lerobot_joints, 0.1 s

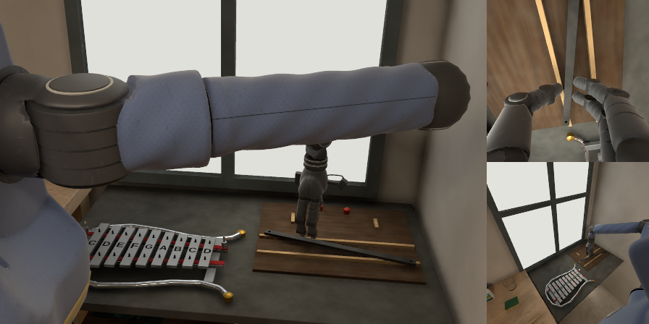R joints 93 66 -110 97 -72 -1 -46, 704 -559 67, 0 1 -100, -97 23 0, 18, tips 0 -21 177, 15 19 178, -15 20 178. Torso joints 758. Base. Camera -580 -537 827, 90 11 -41, 13 -99 2
{"j1.pos": 92.6, "j2.pos": 65.6, "j3.pos": -110.2, "j4.pos": 96.6, "j5.pos": -72.0, "j6.pos": -1.1, "j7.pos": -45.8, "grip.pos": 12, "thumb_x.pos": 0.0, "thumb_y.pos": -21.1, "thumb_z.pos": 176.7, "index_x.pos": 15.2, "index_y.pos": 19.4, "index_z.pos": 178.3, "middle_x.pos": -15.2, "middle_y.pos": 19.6, "middle_z.pos": 178.2, "t1.pos": 757.6, "forward.pos": 0.0, "left.pos": 0.0, "turn_left.pos": 0.0}

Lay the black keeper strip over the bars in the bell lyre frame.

{"j1.pos": 93.7, "j2.pos": 68.2, "j3.pos": -111.7, "j4.pos": 94.8, "j5.pos": -71.7, "j6.pos": -0.7, "j7.pos": -50.6, "grip.pos": 12, "thumb_x.pos": 0.0, "thumb_y.pos": -21.4, "thumb_z.pos": 177.1, "index_x.pos": 15.2, "index_y.pos": 19.9, "index_z.pos": 178.5, "middle_x.pos": -15.2, "middle_y.pos": 19.6, "middle_z.pos": 178.5, "t1.pos": 756.3, "forward.pos": 0.0, "left.pos": 0.0, "turn_left.pos": 0.0}
